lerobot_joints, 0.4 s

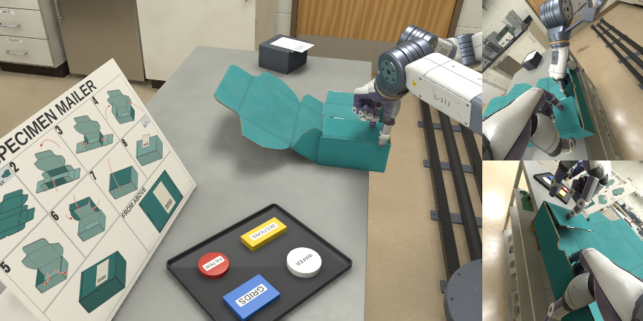R joints 50 26 -55 108 48 -74 14, 523 -1 792, 3 3 -100, 65 76 4, 73, tips 15 -16 120, 15 100 125, 6 44 75, -10 40 66, -21 39 60. L joints 91 54 -91 105 105 -55 -26, 522 149 873, 1 0 -100, -32 95 -1, 37, tips 15 -11 125, 16 -82 125, 6 -43 74, -10 -40 66, -21 -39 60. Torso joints 566. Base. Camera 564 1031 1374, 23 -79 -57, -96 -28 0
{"right_j1.pos": 49.6, "right_j2.pos": 25.9, "right_j3.pos": -55.1, "right_j4.pos": 107.7, "right_j5.pos": 48.0, "right_j6.pos": -73.7, "right_j7.pos": 14.4, "right_grip.pos": 76, "right_thumb_x.pos": 14.9, "right_thumb_y.pos": -15.9, "right_thumb_z.pos": 119.8, "right_index_x.pos": 15.3, "right_index_y.pos": 100.5, "right_index_z.pos": 124.8, "right_middle_x.pos": 6.2, "right_middle_y.pos": 43.5, "right_middle_z.pos": 74.6, "right_ring_x.pos": -10.0, "right_ring_y.pos": 39.8, "right_ring_z.pos": 66.2, "right_little_x.pos": -21.5, "right_little_y.pos": 39.2, "right_little_z.pos": 59.8, "left_j1.pos": 90.8, "left_j2.pos": 54.1, "left_j3.pos": -91.1, "left_j4.pos": 104.8, "left_j5.pos": 105.4, "left_j6.pos": -54.9, "left_j7.pos": -25.8, "left_grip.pos": 38, "left_thumb_x.pos": 14.9, "left_thumb_y.pos": -11.2, "left_thumb_z.pos": 124.6, "left_index_x.pos": 16.0, "left_index_y.pos": -82.5, "left_index_z.pos": 125.2, "left_middle_x.pos": 6.2, "left_middle_y.pos": -43.5, "left_middle_z.pos": 74.2, "left_ring_x.pos": -9.8, "left_ring_y.pos": -40.1, "left_ring_z.pos": 66.2, "left_little_x.pos": -21.2, "left_little_y.pos": -38.9, "left_little_z.pos": 59.7, "t1.pos": 566.5, "forward.pos": 0.0, "left.pos": 0.0, "turn_left.pos": 0.0}

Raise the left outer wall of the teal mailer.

{"right_j1.pos": 50.0, "right_j2.pos": 25.3, "right_j3.pos": -55.9, "right_j4.pos": 106.1, "right_j5.pos": 48.7, "right_j6.pos": -74.9, "right_j7.pos": 14.0, "right_grip.pos": 60, "right_thumb_x.pos": 14.4, "right_thumb_y.pos": -15.8, "right_thumb_z.pos": 119.8, "right_index_x.pos": 17.1, "right_index_y.pos": 91.5, "right_index_z.pos": 126.8, "right_middle_x.pos": 6.3, "right_middle_y.pos": 43.4, "right_middle_z.pos": 74.9, "right_ring_x.pos": -10.2, "right_ring_y.pos": 39.9, "right_ring_z.pos": 66.0, "right_little_x.pos": -21.2, "right_little_y.pos": 38.4, "right_little_z.pos": 60.1, "left_j1.pos": 89.2, "left_j2.pos": 52.2, "left_j3.pos": -90.5, "left_j4.pos": 101.6, "left_j5.pos": 107.7, "left_j6.pos": -56.2, "left_j7.pos": -31.4, "left_grip.pos": 41, "left_thumb_x.pos": 14.9, "left_thumb_y.pos": -11.1, "left_thumb_z.pos": 124.6, "left_index_x.pos": 15.6, "left_index_y.pos": -88.2, "left_index_z.pos": 125.2, "left_middle_x.pos": 6.2, "left_middle_y.pos": -43.5, "left_middle_z.pos": 74.3, "left_ring_x.pos": -9.8, "left_ring_y.pos": -40.1, "left_ring_z.pos": 66.2, "left_little_x.pos": -21.0, "left_little_y.pos": -38.9, "left_little_z.pos": 59.8, "t1.pos": 565.8, "forward.pos": 0.0, "left.pos": 0.1, "turn_left.pos": 0.0}
